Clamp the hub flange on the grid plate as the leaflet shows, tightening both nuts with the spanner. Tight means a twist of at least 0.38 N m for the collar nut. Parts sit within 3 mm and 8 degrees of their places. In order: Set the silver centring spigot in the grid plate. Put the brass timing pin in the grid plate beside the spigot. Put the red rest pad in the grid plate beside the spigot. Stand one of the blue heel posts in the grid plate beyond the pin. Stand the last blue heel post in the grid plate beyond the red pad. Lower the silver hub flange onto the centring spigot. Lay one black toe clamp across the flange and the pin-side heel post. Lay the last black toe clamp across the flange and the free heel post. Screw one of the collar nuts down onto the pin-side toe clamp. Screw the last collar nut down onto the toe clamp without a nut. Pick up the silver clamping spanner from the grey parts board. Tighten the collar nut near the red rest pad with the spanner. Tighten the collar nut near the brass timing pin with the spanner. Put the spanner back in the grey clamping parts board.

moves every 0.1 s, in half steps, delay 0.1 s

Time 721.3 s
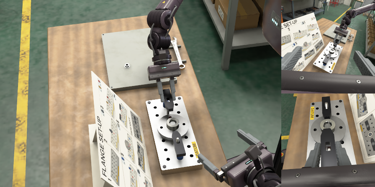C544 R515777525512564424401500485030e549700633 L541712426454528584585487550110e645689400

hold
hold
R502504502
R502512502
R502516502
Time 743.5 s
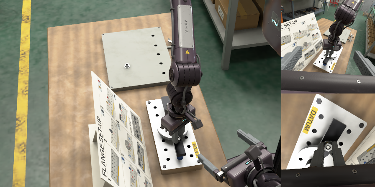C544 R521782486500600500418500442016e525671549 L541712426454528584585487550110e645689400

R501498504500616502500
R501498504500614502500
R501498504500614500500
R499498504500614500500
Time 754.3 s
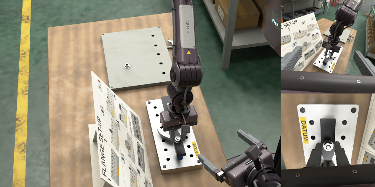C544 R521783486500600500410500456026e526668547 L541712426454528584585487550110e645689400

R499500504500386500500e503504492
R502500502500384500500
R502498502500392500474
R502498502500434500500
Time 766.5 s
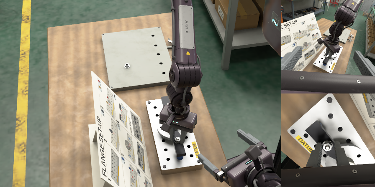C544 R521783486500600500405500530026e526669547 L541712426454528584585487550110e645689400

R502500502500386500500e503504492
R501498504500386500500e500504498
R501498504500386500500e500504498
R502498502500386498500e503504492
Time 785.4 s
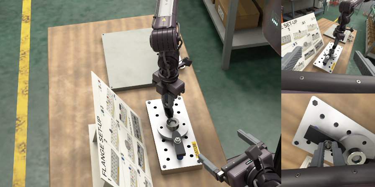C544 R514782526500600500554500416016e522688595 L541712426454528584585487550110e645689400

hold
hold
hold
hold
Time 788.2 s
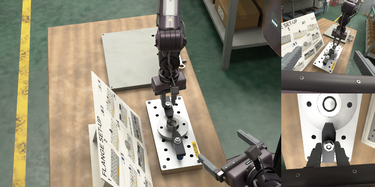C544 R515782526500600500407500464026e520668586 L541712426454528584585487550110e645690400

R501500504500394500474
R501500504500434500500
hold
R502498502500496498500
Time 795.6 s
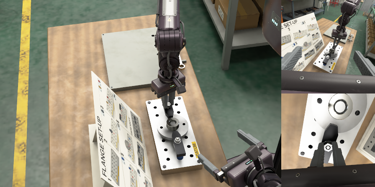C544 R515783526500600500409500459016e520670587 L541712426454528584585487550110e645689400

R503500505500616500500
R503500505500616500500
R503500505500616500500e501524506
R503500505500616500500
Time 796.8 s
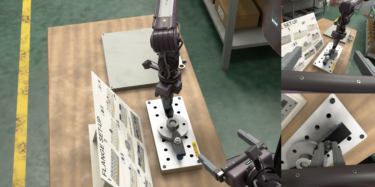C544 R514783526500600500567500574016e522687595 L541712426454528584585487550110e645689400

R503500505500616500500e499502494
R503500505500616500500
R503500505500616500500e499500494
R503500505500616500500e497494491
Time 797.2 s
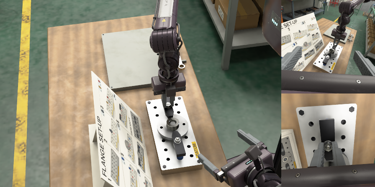C544 R515783526500600500600500496016e522688595 L541712426454528584585487550110e645689400

R503500505500614500500
R503500505500614500500e499502494
R503500505500608500510e499496496
R503500505500568500500
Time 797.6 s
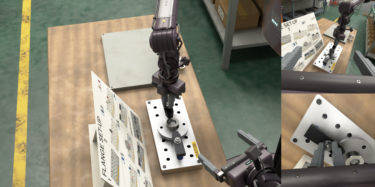C544 R515783526500600500562500421016e522688595 L541712426454528584585487550110e645689400

hold
hold
R501500504500500500500
hold
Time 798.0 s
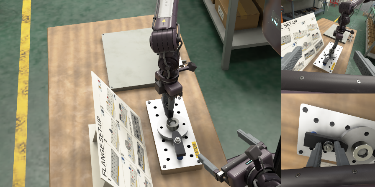C544 R515783526500600500545500411026e522688595 L541712426454528584585487550110e645689400

hold
R502498500
hold
hold
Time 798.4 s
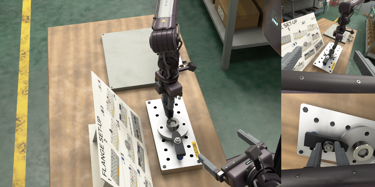C544 R515783526500600500545500411026e522688595 L541712426454528584585487550110e645689400

hold
R502500502500452500500
R502500502500404500500
R502498502500386500500e495480493
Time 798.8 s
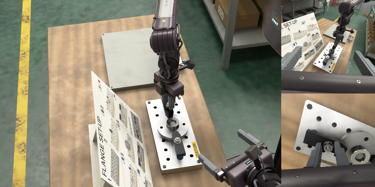C544 R515783526500600500566500425026e522688594 L541712426454528584585487550110e645689400

R501498504500386500500
R500498502500386500500e494476485
R502498502500386498500
R499498504500386500500
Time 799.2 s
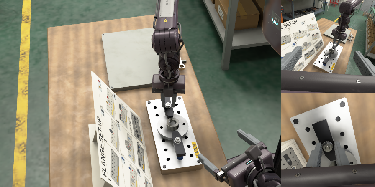C544 R515783526500600501599500513026e521682592 L541712426454528584585487550110e645689400

R501500504500386500500e496478485
R502500502500386500500
R500498500498386500500
R502498502500386500500e496474487
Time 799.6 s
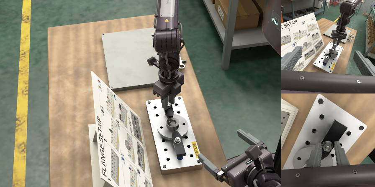C544 R515783526500600500563500578026e520678591 L541712426454528584585487550110e645689400

R501498504500384500500
R502498502500386500500
R502498502500386500500
R502498502500386500500e499490492
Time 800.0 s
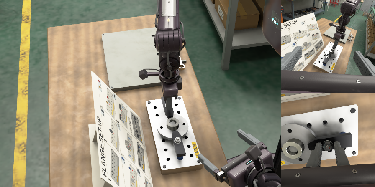C544 R515783526500600500481500598026e520673588 L541712426454528584585487550110e645689400

R502500502498386500500e500498500
R499500504500386500500e500500498
R499498504500386500500e500508500
R502498502500384498500
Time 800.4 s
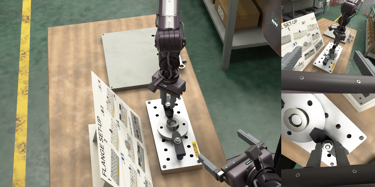C544 R515783526500600500408500539026e520672588 L541712426454528584585487550110e645690400

R502500502500386500500e499498496
R502500502500386500500e499502494
R502500502500386500500e500508500
R500498502500386500500 Le492504499
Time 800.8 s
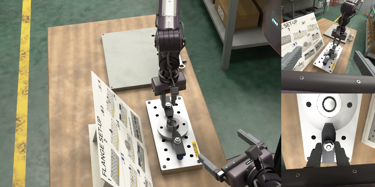C544 R515783526500600500411500454026e520672588 L541713426454528584585487550110e645690400

R501498504500394500474
R502498502500434500500
R504500503500476500500
hold
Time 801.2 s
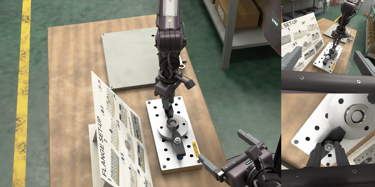C544 R515783526500600500445500416026e520668586 L541712426454528584585487550110e645689400

hold
hold
R501500506500508498500
R501500506500550498500
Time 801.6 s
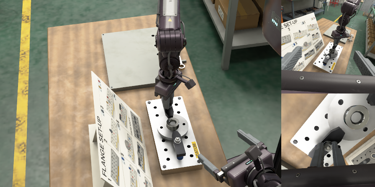C544 R515783526500600500445500417016e520668586 L541712426454528584585487550110e645689400

R501500506500592500500
R501500506500612500500
R501500506500616500500
R503500507500616500500
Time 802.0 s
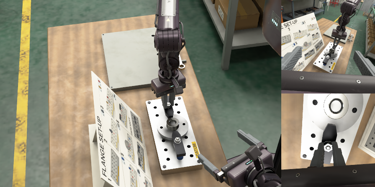C544 R515783526500600500402500479016e520674589 L541712426454528584585487550110e645689400

R503500507500616500500
R503500507500618500500
R503500507500618500500
R503500507500616500500e502520502
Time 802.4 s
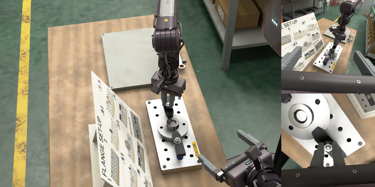C544 R514783526500600500422500562016e521680592 L541712426454528584585487550110e646689400

R503500505500616500500
R503500505500616500500
R503500505500616500500
R503500505500616500500
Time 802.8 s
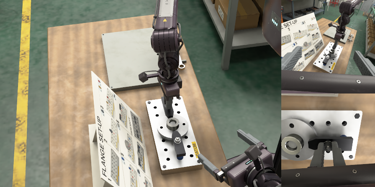C544 R514783526500600500497500600016e521685594 L541712426454528584585487550110e645689400

R503500505500616500500e502518498
R503500505500616500500
R503500505500616500500e500504498
R503500505500616500500
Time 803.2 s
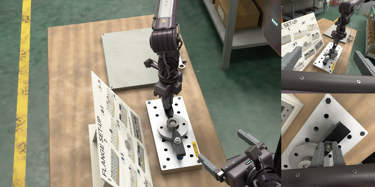C544 R514783526500600500575500567016e522688595 L541712426454528584585487550110e645689400

R503500505500616500500e500504498
R503500505500616500500e497496491
R504500503500616500500
R504500503500616500500e499502494
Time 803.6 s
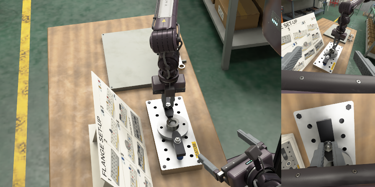C544 R515783526500600500599500485016e522688595 L541712426454528584585487550110e645689400

R504500503500614500500e499498496
R504500503500614500500
R501500504500608500510
R501500504500566500500
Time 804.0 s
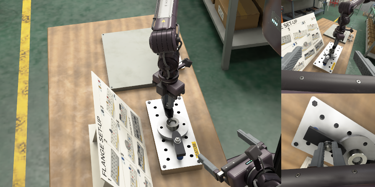C544 R515783526500600500561500421016e522689595 L541712426454528584585487550110e645689400

R501500504500522500500
hold
R501500504500500500500
hold
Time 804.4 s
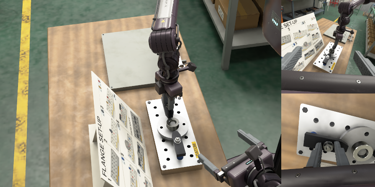C544 R515783526500600500545500411026e523691595 L541712426454528584585487550110e645689400

R502498502500492500500e497492493
R502498500500452500500e495484493
R500498500498408500500
R502500502500388500500
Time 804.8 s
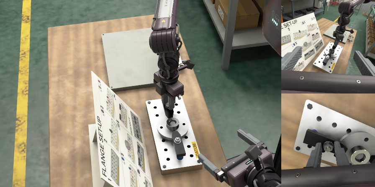C544 R515783526500600500574500432026e522689595 L541712426454528584585487550110e645689400

R502498502500386500500
R502498502500386500500e494476487
R500498502500386500500
R502498502500386500500
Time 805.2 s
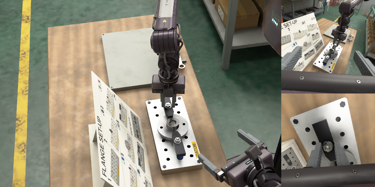C544 R515783526500600501599500513026e521684593 L541712426454528584585487550110e645689400

R501500504498386500500
R501500504500386500500e496478487
R499498504500386500500
R500498502500386500500e496476485
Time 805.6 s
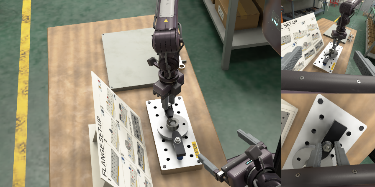C544 R515783526500600500554500584026e520679591 L541712426454528584585487550110e645689400

R502498502500386500500
R502498502500386500500e496472485
R502498502500386500500
R502500502498386500500
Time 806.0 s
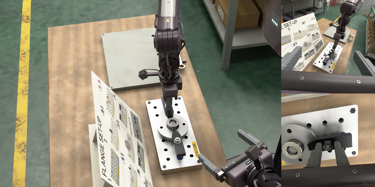C544 R515783526500600501481499598026e520675589 L541712426454528584585487550110e645689400

R501500504500386500500e500492490
R500498502500386500500
R502498502500386498500e499500494
R502498502500384500500 Le492502499
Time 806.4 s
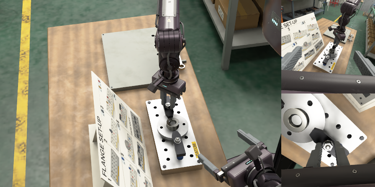C544 R515783526500600500408500539026e520671587 L541712426454528584585487550110e645689400

R501500504500384500500e500506500
R501500504500386500500
R500498502498386500500e500504500
R502498502500386500500
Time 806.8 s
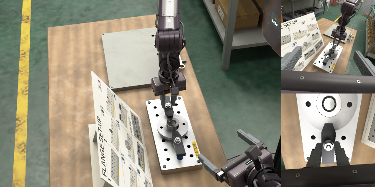C544 R515783526500600500407500464026e520671587 L541712426454528584585487550110e645690400

R503500505500394500474
R502498502500434500500
hold
R502500502500496500500
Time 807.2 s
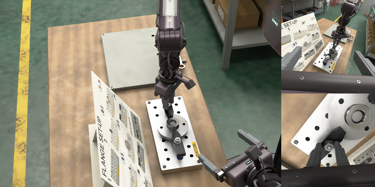C544 R515783526499600500445499417019e520669586 L541712426454528584585487550110e645689400

R503500505
hold
hold
hold
R503500505500550498500
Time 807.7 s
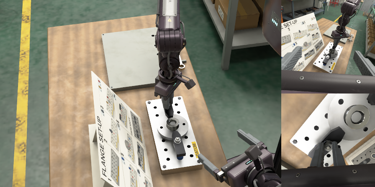C544 R515783526499600500446499416016e520669586 L541712426454528584585487550110e645689400

R503500505500598498500
R503500505500614500500
R503500505500614500500
R503500505500616500500
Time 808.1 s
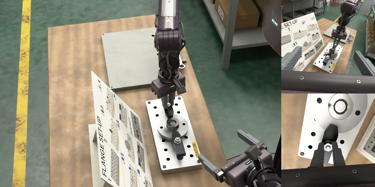C544 R515783526500600500405500469016e520675589 L541712426454528584585487550110e645689400

R503500505500616500500e501524506
R503500505500616500500
R503500505500616500500
R503500505500614500500
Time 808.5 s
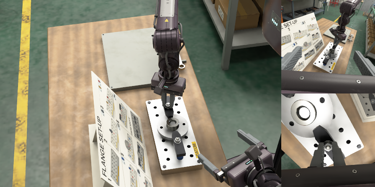C544 R515783526500600500416500554016e520680592 L541712426454528584585487550110e645689400

R503500505500614500500e503524507
R503500505500616500500
R503500505500616500500
R503500505500616500500e503520505
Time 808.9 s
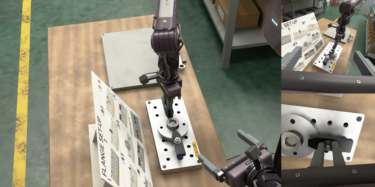C544 R515783526500600500487500599016e521686594 L541712426454528584585487550110e645689400

R503500505500616500500
R503500505500616500500
R503500505500614500500e500504498
R503500505500614500500e499496496
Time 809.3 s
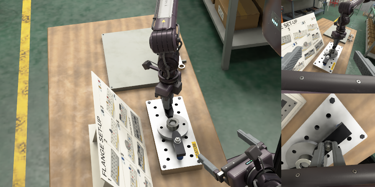C544 R515783526500600500567500574016e522688595 L541712426454528584585487550110e645689400

R503500505500616500500
R503500505500616500500e499500496
R503500505500616500500
R503500505500616500500e499500494
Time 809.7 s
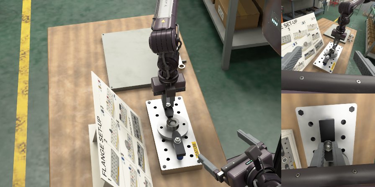C544 R515783526500600500600500496016e522689595 L541712426454528584585487550110e645689400

R503500505500614500500e499496496
R503500505500614500500
R503500505500608500510
R503500505500568500500
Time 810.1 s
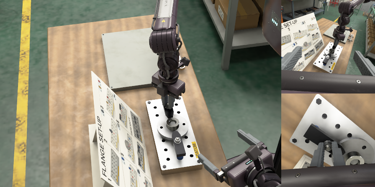C544 R514783526500600500562500421016e523690595 L541712426454528584585487550110e645689400

hold
hold
R500500502500500500500
R500500502
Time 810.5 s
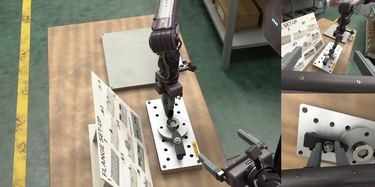C544 R515783526500600500545500411026e523691595 L541712426454528584585487550110e645689400

hold
hold
hold
R502498502500452500500e495486491
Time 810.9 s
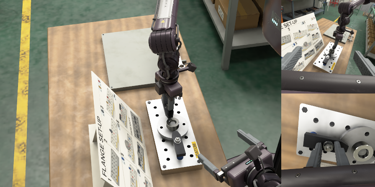C544 R515784526500600500545500411026e523691595 L541712426454528584585487550110e645689400

R502498502500402500500
R500498502500386500500
R502500502500386500500e494480487
R502498502500386500500
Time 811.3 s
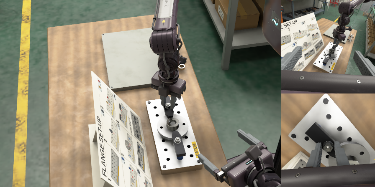C544 R515784526500600500595500470026e522687594 L541712426454528584585487550110e645689400

R502498502500386500500
R502498502500386500500e495476491
R502500502500386500500
R499498504500386500500
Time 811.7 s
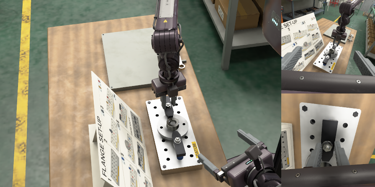C544 R515784526500600501585500553026e521682592 L541712426454528584585487550110e645689400

R501498504500386500500e496478485
R502498502500386500500
R502498502500386500500
R502500502498386498500e496474487
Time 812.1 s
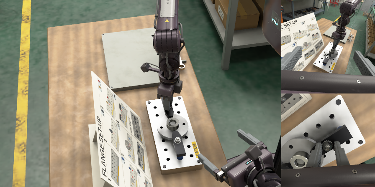C544 R515783526500600501524500597026e520678590 L541712426454528584585487550110e645689400

R502500502500386498500
R500498502500386500500
R501498504498386500500e501490496
R502498502498386500500 Le492508499
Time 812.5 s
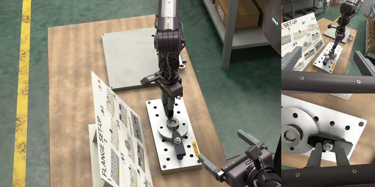C544 R515783526500600500441500581026e520672587 L541712426454528584585487550110e645689400

R501498504500386500500e499498494
R500498500500384500500e498506498
R501504504500386500500e499512504
R500498502500386500500
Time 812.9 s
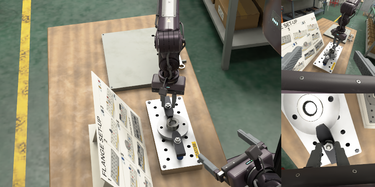C544 R515784526500600500400500496026e520672587 L541712426454528584585487550110e645689400

R501498504500386500500e500502498
R502498502498386500500
R502500502500394500474
R502498502500434500500
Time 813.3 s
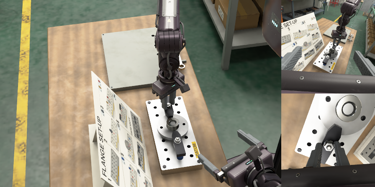C544 R515783526500600500437500422026e520670586 L541712426454528584585487550110e645690400

R502498502500476500500
R502500502
hold
hold
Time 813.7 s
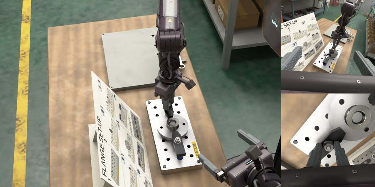C544 R515784526500600500446500416026e520669586 L541712426454528584585487550110e645690400

hold
hold
R503498505500508498500
R503498505500548500500
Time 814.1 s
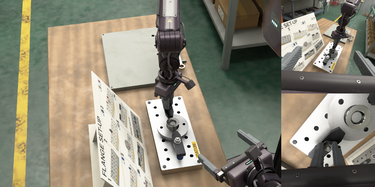C544 R515784526500600500444500417016e520669586 L541712426454528584585487550110e645690400

R503498505500590500500
R503498505500610500500
R503498505500614500500
R503498505500614500500e499524506
